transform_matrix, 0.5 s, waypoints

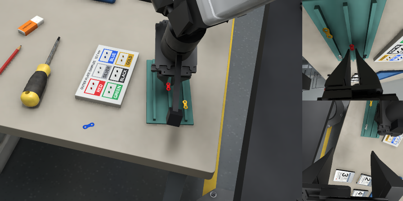R 242 -101 197, 9 21 -97, 93 33 16, 75. L 329 15 26, 18 -47 -87, 95 32 3, 11. Camera 255 495 548, 14 -62 -77, -95 -29 6
right matrix: -0.356 0.930 0.093 0.242 0.920 0.331 0.208 -0.101 0.163 0.160 -0.974 0.197; gripper: 0.075
left matrix: -0.263 0.948 0.181 0.329 0.825 0.318 -0.467 0.015 -0.500 0.027 -0.865 0.026; gripper: 0.011

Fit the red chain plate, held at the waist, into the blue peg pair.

left matrix: -0.253 0.953 0.170 0.327 0.836 0.303 -0.458 0.016 -0.488 0.026 -0.873 0.023
